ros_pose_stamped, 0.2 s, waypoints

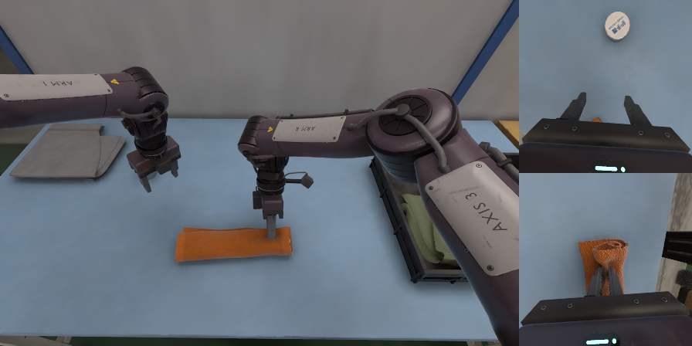R 458 -29 42, -44 -2 -90, -89 -5 44, 11. L 575 267 112, 5 15 -99, 71 -71 -7, 70. Base. Head 0 49. Camera 135 2 646, 66 0 -76, 0 -100 0
right_pose: {position: {x: 0.4576, y: -0.0293, z: 0.0417}, orientation: {x: 0.707, y: -0.669, z: -0.157, w: 0.165}}
right_gripper: {position: 0.0106}
left_pose: {position: {x: 0.5746, y: 0.2673, z: 0.1119}, orientation: {x: -0.922, y: -0.380, z: -0.052, w: 0.059}}
left_gripper: {position: 0.0700}
base: {forward: 0.0000, left: 0.0000, turn_left: 0.000}
head: {pan: 0.001, tilt: 0.851}

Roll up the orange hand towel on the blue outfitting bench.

right_pose: {position: {x: 0.4578, y: -0.0295, z: 0.0416}, orientation: {x: 0.708, y: -0.669, z: -0.157, w: 0.164}}
right_gripper: {position: 0.0093}
left_pose: {position: {x: 0.5911, y: 0.2833, z: 0.1102}, orientation: {x: -0.939, y: -0.331, z: -0.075, w: 0.049}}
base: {forward: 0.0001, left: 0.0001, turn_left: 0.000}
